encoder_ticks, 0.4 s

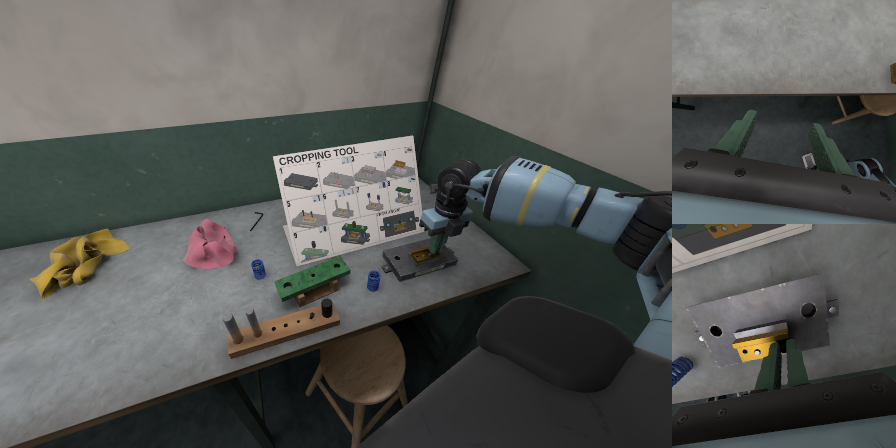R joints 80 76 -63 90 -98 84 25, 454 -533 64, -1 0 -100, -22 -98 0, 9. L joints 60 74 -35 127 -109 73 20, 461 330 146, 42 -20 -89, -44 -90 0, 68. Torso joints 426. Base. Head -32 39. Camera 176 -45 546, 66 -41 -63, -53 -85 0
2960,2918,1329,3074,938,3000,2330,9,2732,2893,1650,3494,813,2877,2276,68,426,0,0,2048,1684,2493

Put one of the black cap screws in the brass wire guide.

2955,2916,1327,3074,935,2993,2332,18,2732,2893,1650,3493,813,2878,2275,68,426,0,0,2048,1685,2493
